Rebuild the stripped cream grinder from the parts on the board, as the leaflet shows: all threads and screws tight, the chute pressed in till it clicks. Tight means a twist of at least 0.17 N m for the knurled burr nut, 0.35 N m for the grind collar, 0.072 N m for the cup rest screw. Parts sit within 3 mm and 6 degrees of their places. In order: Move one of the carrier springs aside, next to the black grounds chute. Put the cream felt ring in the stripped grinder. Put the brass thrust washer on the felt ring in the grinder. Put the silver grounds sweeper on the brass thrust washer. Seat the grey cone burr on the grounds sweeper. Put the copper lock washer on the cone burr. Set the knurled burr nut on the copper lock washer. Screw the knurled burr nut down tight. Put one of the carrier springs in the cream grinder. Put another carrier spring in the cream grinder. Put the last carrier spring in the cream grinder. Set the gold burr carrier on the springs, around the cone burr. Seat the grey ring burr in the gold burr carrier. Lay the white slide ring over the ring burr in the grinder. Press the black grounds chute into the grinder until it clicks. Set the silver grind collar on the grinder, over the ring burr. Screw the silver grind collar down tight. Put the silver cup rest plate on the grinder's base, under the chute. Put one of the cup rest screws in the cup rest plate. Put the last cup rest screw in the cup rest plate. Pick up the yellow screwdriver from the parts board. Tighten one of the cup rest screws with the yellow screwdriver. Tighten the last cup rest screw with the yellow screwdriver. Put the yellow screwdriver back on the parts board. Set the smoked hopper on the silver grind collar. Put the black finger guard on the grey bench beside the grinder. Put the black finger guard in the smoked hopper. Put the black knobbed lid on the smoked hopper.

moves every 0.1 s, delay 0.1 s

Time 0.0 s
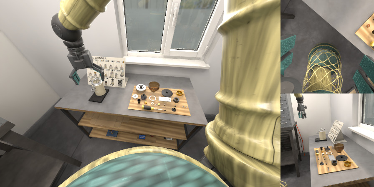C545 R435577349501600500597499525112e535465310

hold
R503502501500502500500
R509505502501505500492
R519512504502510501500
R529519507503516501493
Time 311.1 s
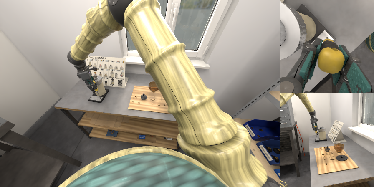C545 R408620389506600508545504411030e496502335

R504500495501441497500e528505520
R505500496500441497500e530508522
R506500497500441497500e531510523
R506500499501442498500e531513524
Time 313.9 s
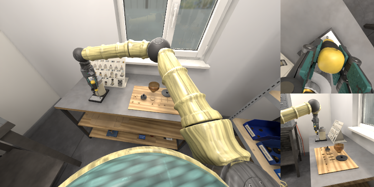C545 R408621393502600497410501456030e524546368

R500506500500503501500
R502505500500521502500
R505502501500541502500e509493500
R506502500499550502500e510492500
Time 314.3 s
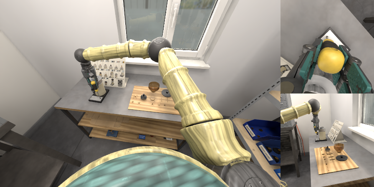C545 R409622393500600497403499476030e525545369

R506502500498551502500e510489499
R505502499499551502500e508485497
R504502497499551501500e506484496
R504502497499550501500e504483495
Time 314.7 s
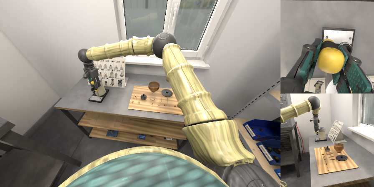C545 R411622393494600499414495550030e529540368

R503502496499549502500e503481494
R503502496499549502500e500480493
R502502495498549502500e496478491
R501502495498549501500e492478490
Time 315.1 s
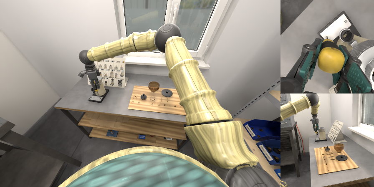C545 R413622391490599503479495598030e531529365

R500502494498550501500e489477488
R499502495498550501500e485478487
R498502495498549501500e482478485
R496502495498549501500e479479484
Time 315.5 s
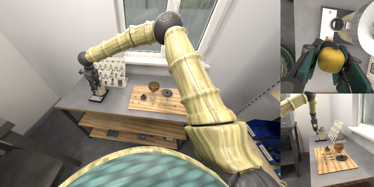C545 R413622389491599508544496590030e528522361

R495502495498550501500e476480483
R495502496498552501500e474481481
R495502497498553502500e473483481
R494502498498555502500e471485480
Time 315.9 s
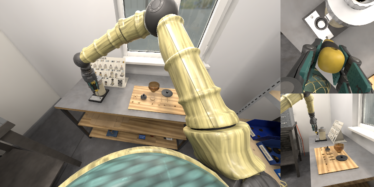C545 R411622388496599512594499534030e519512353

R493502499498557503500e469486479
R493502500498558503500e469489479
R494502502498559503500e470491479
R494502504499559503500e471494480
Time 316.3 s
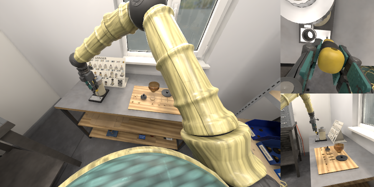C545 R408622388503599510581503442030e503505342

R496502505499559502500e473495481
R497500504500550502500e478495484
R499497502501527501500e489495489
R500494499501499500500
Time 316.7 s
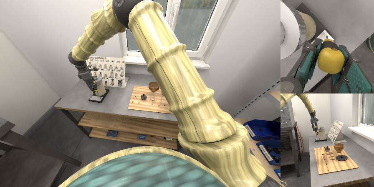C545 R407622390505600506526504404030e495503336

R501494497501471498500
R503497496501452497500e519502514
R503500495501446497500e525506519
R504500497501446498500e527507520
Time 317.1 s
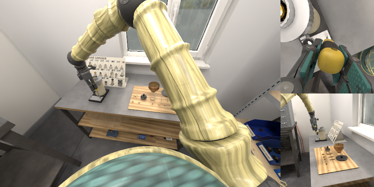C545 R408621389505599509570504429030e500503339

R505500497500445498500e528510520
R506499498500445497500e529512521
R506500499501445497500e529515522
R506500501501445498500e529517522
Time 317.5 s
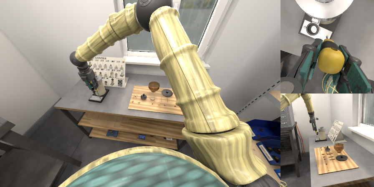C545 R410620387499599511600500503030e511507347

R505500502501446498500e527520521
R505500503501448498500e524522520
R504500503501449497500e521523519
R503500504501449497500e518523517
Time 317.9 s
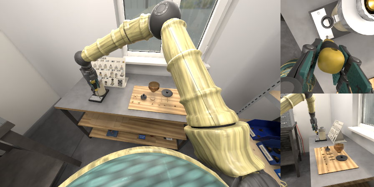C545 R412620388494599509567497574030e523515356

R502500505501449498500e515524515
R501500505501450498500e513525514
R500500505501450498500e509524512
R499500505501450498500e505522510
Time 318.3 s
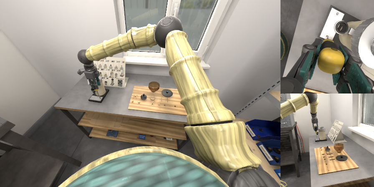C545 R413620390492600504497496600030e530526363

R499500503501463498500e502517507
R499499502501483499500
hold
R500500499
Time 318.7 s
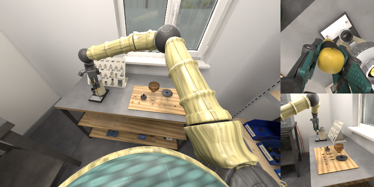C545 R413620392492600501455495589030e531532366

hold
hold
R500504500
R500508499500503500500
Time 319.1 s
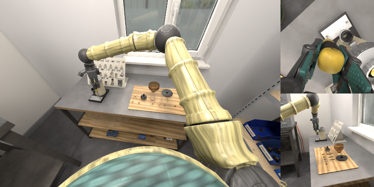C545 R413621392492600502456495589030e531532366

R500506498500521501500
R501503496499540502500e496484493
R500503495499549502500e494481491
R499503494499551502500e489478489
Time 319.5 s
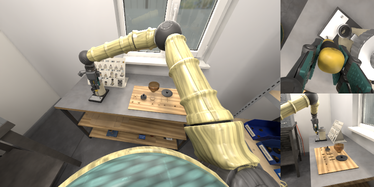C545 R413622391491599504494495600030e531529365

R498503495499551502500e485476486
R497503495498550502500e482478485
R497503495498551502500e479479484
R496503495499552502500e476479482
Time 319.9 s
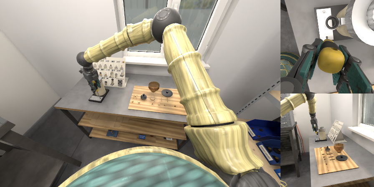C545 R412622389493599509564497577030e526519359

R495503496498550501500e475482482
R495503498498543501500e477487485
R496503498498536501500e480490487
R497503499499534502500e482491488
